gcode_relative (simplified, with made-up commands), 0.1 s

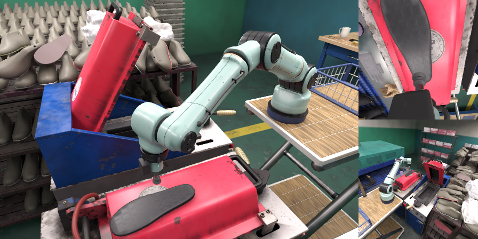R 956 172 1050, 0 0 -100, 11 -99 0, 40. Camera 1069 607 1558, -31 -77 -56, -93 37 1

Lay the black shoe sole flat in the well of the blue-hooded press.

G91 G1 X3.6 Y2.5 Z-13.6 A0.1 B0.1 C0.2 S40.0
